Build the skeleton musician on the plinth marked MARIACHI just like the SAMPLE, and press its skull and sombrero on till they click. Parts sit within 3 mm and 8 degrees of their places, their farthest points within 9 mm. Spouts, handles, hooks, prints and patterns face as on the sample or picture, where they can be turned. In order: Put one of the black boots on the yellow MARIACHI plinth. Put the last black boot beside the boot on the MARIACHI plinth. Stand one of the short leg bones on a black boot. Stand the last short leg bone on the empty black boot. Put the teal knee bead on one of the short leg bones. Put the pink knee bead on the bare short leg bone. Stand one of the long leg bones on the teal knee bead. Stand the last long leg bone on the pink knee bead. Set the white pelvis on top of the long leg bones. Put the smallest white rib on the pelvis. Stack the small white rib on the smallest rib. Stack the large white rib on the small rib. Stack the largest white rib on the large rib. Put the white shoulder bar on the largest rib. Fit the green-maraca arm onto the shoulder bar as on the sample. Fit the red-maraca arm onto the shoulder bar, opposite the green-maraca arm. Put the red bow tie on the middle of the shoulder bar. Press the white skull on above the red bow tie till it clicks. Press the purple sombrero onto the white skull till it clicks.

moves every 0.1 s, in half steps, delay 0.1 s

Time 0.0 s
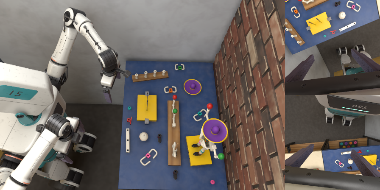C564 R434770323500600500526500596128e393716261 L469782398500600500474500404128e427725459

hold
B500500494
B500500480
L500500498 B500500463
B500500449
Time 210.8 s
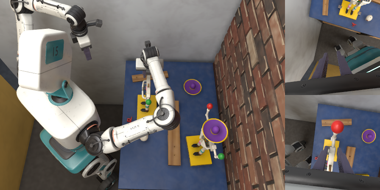C564 R513794424500598517600500497031e527725339 L438758431500600499539500408030e373708465

R500472500
R500454500500496500500e490480499
R496444496500490500500e488476497
R491446489498478498500
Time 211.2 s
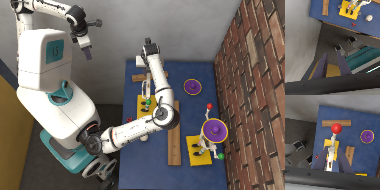C564 R513787424500598518600500499031e526723339 L438758431500600499539500408030e373708465

R485456479496468498500
R482466469496464500500
R480474463496464500500
R479486457496464498500
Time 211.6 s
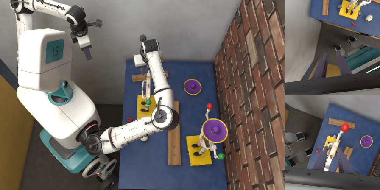C564 R509777418496599515597500526031e525720335 L438758431500600499539500408030e373708465

R477496455496464498500
R479504457496464498500
R481512459496464498500
R482518461496464498500
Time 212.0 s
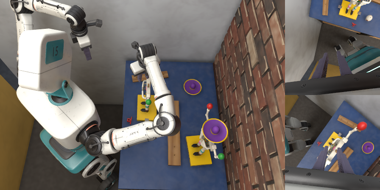C564 R505777410495599511588499548031e527721331 L438758431500600499539500408030e373708465

R482522463494464498500
R482526467494464498500e505508490
R482530471496464498500
R484532475498464496500
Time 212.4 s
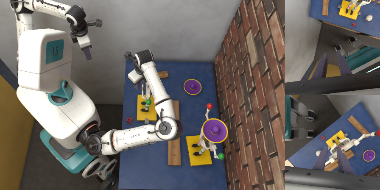C564 R501783402494600506571500571031e528724327 L438758431500600499539500408030e373708465

R484532475498464496500
R485532477496464498500
R487534481496464496506
R489536483498462496500
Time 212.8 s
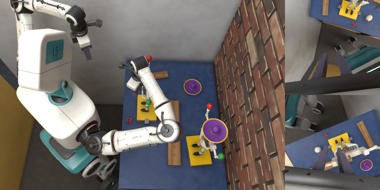C564 R498790397495600503549500587031e530727326 L438758431500600499539500408030e373708465

R487536483498464496500
R487536485498464496500e504508502
R489536487500464496500
R489538489500464496500
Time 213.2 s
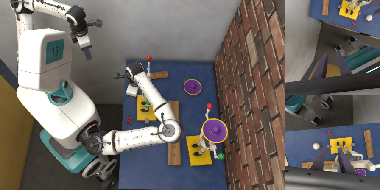C564 R495798393498600501522500597037e531730327 L438758431500600499539500408030e373708465

R489538491500464496500
R489538491500464496500
R491538491500464494500
R492538493500464494500
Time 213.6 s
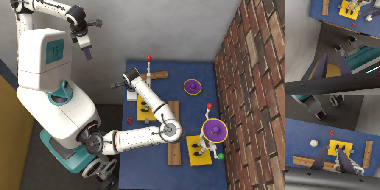C564 R493807391502600500492500600037e533735328 L438758431500600499539500408030e373708465

R490538495500464496500
R492540494502464496500e502512506
R494540494502464496500
R492538496502464496500
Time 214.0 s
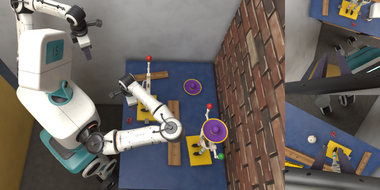C564 R491816390505600502464500593037e534738330 L438758431500600499539500408030e373708465

R492540496502464496500
R492542496504464496500
R494542496504464496500
R494542498504464496500
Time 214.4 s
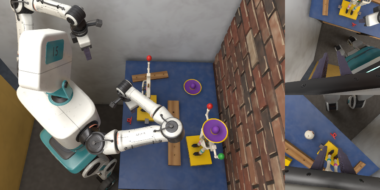C564 R489824389507600505443500582037e534741332 L438758431500600499539500408030e373708464

R494542500504464496500
R494544500504464496500e502518506
R494544500504464496500e502516506
R494544500504464498500
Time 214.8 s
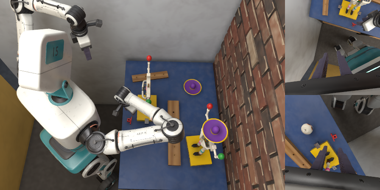C564 R488833389509599510423500563037e535746333 L438758431500600499539500408030e373708464

R494546500504464498500
R496548500504464498500
R496548500506464498500
R496548500506466498500
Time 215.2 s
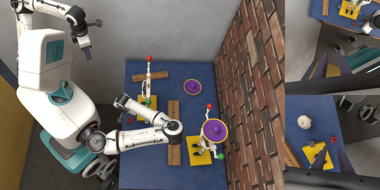C564 R487844389507599515408500539037e536752333 L438758431500600499539500408030e373708464

R496548500506466498500
R498548502504474500500
R498546500504484500500
R498538500502492500500
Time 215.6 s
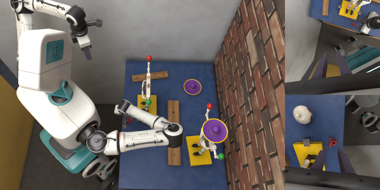C564 R486854389504598520402500518037e537758332 L438758431500600499539500408030e373708465

R498526500
R500514502
hold
hold
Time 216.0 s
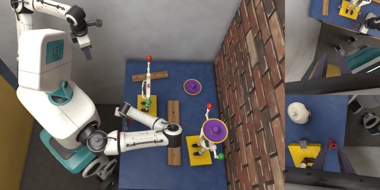C564 R486860390503598521401500516037e537762332 L438758431500600499539500408030e373708465

hold
R498508496
R498520496
R500530496
R500532498e497516510
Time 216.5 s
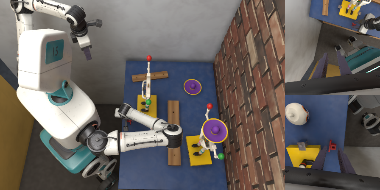C564 R486862389503598521401500516037e537764333 L438758431500600499539500408030e373708464

R500526500
R500516502
R500508500
hold
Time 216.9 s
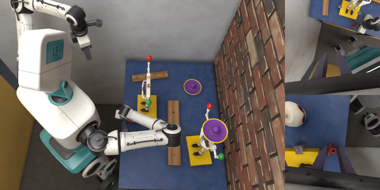C564 R486867389503598520401500516037e536767334 L438758431500600499539500408030e373708464

hold
R500500500500502500463
hold
hold
hold
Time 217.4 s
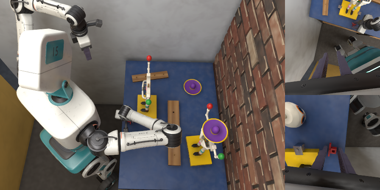C564 R486867389503598520401500517037e536767334 L438758431500600499539500408030e373708464

hold
hold
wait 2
R500486500
R500466500
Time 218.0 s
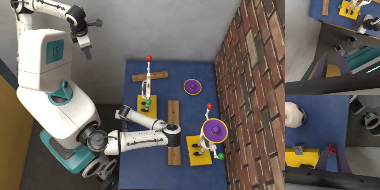C564 R486867389503598520401500517025e536767334 L438758431500600499539500408030e373708464

R500438500
R502418502498502500500
R502414504498508500500
R502422504498514500500
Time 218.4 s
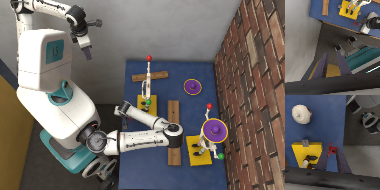C564 R486850389504598520402500520025e537756331 L438758431500600499539500408030e373708464

R504436504500524500500
R506450504500532500500e496468504
R506458504498536500500
R506458504498538500500
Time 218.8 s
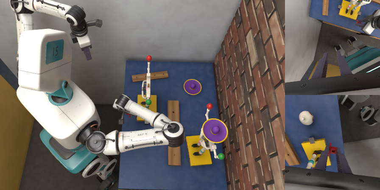C564 R487838390508598518409500541025e536749331 L438758431500600499539500408030e373708465

R506460504500538500500
R504462504500536500500
R506462504500536500500
R506462504500536500500
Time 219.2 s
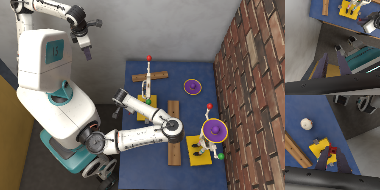C564 R488829391513598515424500565025e535744333 L438758431500600499539500408030e373708465

R506462504500536500500
R506464504500536500500
R506464504500536500500e491472511
R506464504500536500500e489470511
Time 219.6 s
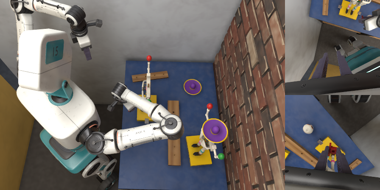C564 R489822391516598512442500581025e534741335 L438758431500600499539500408030e373708465

R506464506500538500500
R506464506500538500500
R506466504500536500500
R506466504500536500500
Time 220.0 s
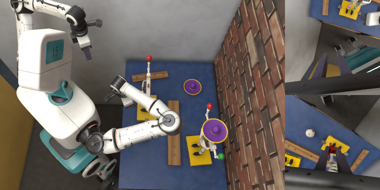C564 R491813392519598506470500595025e532734337 L438758431500600499539500408030e373708465

R506466506500536500500
R508466506500536500500
R508466506500536500500
R508466506500536500500e488476503
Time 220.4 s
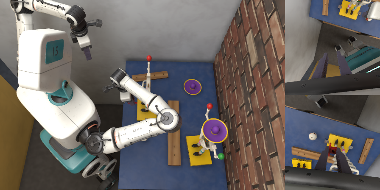C564 R493806393520598501498500600025e530730338 L438758431500600499539500408030e373708465

R506466506500536500500e488474503
R508466506500536500500
R508468506500536500500
R508468506500538500500
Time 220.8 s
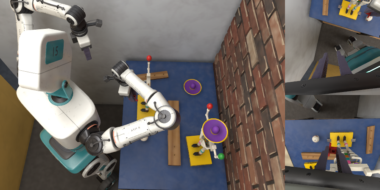C564 R494798395519598495525500597025e527725339 L438758431500600499539500408030e373708464

R508466507500538500500
R508466507500536498500
R508468507500536498500
R510468507500536500500
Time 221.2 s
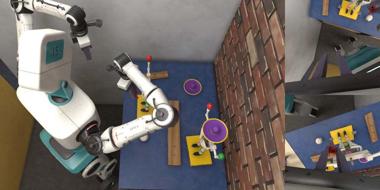C564 R496792396518598491548500588025e526723340 L438758431500600499539500408030e373708464

R513466509500536500500e488480501
R513468509500536500500e486480503
R513468509500536500500
R515468511500536500500
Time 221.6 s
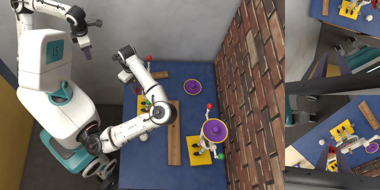C564 R498785398514598486571500571025e523719340 L438758431500600499539500408030e373708465

R517468513500536498500
R517470513500536498500
R521474517500538500500
R525478519500538500500
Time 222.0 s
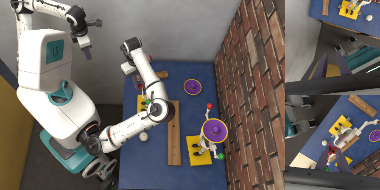C564 R503777401509598482589500545025e521716343 L438758431500600499539500408030e373708464

R527486520500536500500
R529496522500536498500
R528510524500536498500
R524522525500534500500e497504518
